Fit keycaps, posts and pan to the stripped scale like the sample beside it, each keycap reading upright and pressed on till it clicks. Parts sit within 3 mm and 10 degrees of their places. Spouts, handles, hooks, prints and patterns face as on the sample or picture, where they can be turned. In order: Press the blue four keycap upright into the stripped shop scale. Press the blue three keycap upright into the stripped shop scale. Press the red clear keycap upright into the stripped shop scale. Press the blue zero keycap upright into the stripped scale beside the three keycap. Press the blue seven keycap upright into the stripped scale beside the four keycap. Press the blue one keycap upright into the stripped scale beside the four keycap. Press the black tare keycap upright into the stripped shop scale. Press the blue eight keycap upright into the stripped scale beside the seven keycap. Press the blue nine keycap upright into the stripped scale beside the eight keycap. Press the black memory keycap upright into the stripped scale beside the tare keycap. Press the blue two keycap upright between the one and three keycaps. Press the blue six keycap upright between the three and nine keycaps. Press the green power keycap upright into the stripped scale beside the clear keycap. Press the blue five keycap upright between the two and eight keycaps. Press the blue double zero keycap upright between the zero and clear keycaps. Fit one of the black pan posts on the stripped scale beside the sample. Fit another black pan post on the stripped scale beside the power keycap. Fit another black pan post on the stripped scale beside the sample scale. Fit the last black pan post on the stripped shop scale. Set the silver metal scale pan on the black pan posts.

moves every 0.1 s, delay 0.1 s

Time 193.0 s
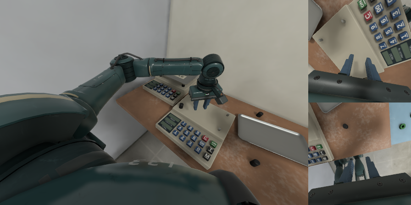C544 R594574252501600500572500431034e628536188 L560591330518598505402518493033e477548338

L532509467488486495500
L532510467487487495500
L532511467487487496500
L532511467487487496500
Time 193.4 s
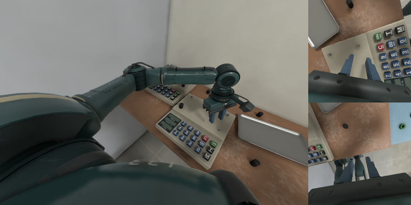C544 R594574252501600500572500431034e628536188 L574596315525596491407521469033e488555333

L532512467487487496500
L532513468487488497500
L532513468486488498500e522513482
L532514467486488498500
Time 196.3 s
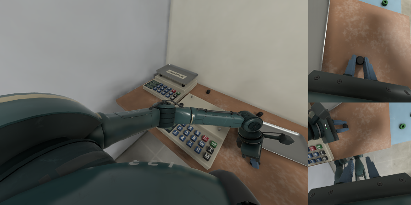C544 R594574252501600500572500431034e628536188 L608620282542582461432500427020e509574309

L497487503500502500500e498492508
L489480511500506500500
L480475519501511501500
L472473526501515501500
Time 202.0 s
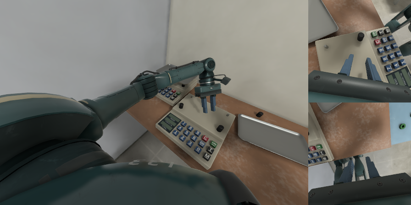C544 R594574252501600500572500431034e629536188 L569596332516582445404500472034e492558329

B518506468
B527509453
B533511442
B537512435
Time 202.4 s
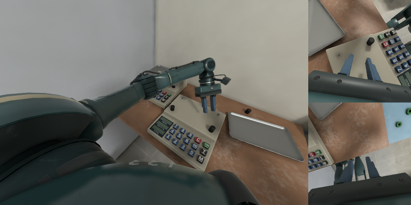C544 R594574252501600500572500431034e629536187 L569596332516582445404500472034e493558330

B538512434
B536511437
B531509445
B524508456
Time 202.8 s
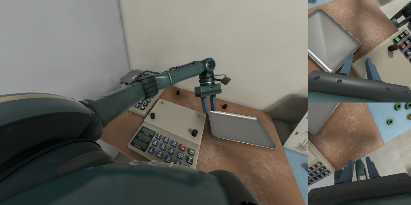C544 R594575252500600500572500431034e628536187 L569596332516582445404500472034e493558329

B515505471
B506502487
hold
hold
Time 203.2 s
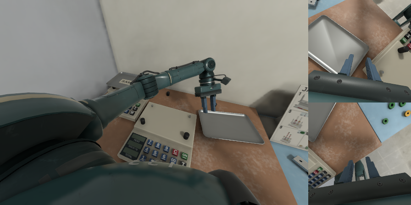C544 R594575252500600500572500431034e628536188 L569596332516582445404500472034e493558330

hold
hold
hold
L497498505502500500500
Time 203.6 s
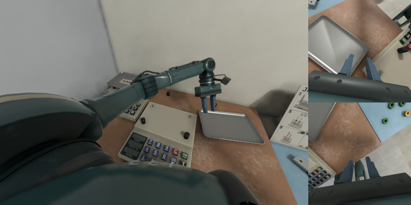C544 R594575252500600500572500431034e628536188 L569596332516582445404500472034e493558330

L492497512505501501500
L484499524509501502500
L476503534513501502500
L470507542516502503500
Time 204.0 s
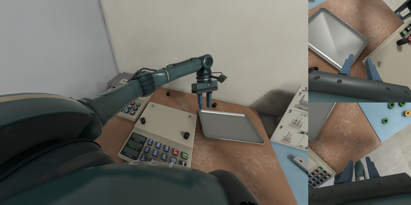C544 R594575252500600500572500431034e628536188 L561596345513590459404502474034e488556333

L468509547518503504500
L468511548519503504500
L467512548519502504500e477495509
L466513548518502504500e477495508
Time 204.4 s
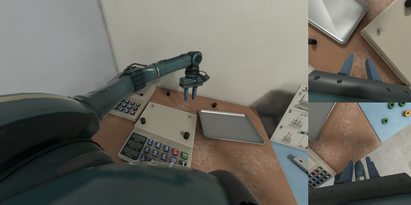C544 R594575252500600500572500431034e628536188 L548600363507598483403502477034e478553337

L467513548518503504500e478496506
L468514547518503504500
L468515546518502505500
L470516543516502505500
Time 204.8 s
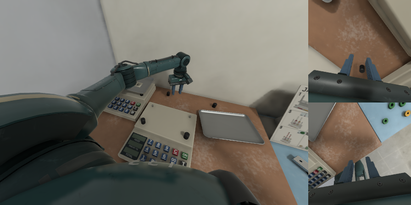C544 R594575252501600500572500431034e628536188 L533606384500600510402501482034e469553339

L475515537514502504500
L483513525510501502500
L491509514506501501500
L496505506
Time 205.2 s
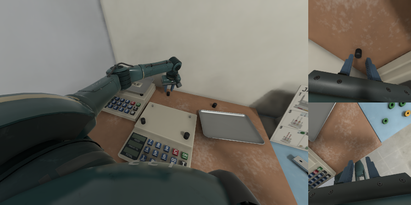C544 R594575252501600500572500431034e628536187 L526612396496597525401500484034e466555339

hold
L500500500
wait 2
L502502500
L503504501
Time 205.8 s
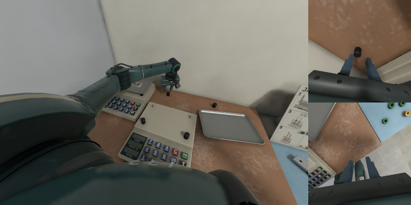C544 R594575252501600500572500431034e628536188 L525612397496597525401500484034e466555339

L504507501
L504510501
L503512500
L501512500501500500500
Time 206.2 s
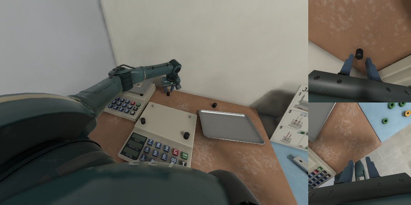C544 R594575252501600500572500431034e628536188 L527616397496597525401500484034e469557338

L500509500
L500506500
hold
L500501500
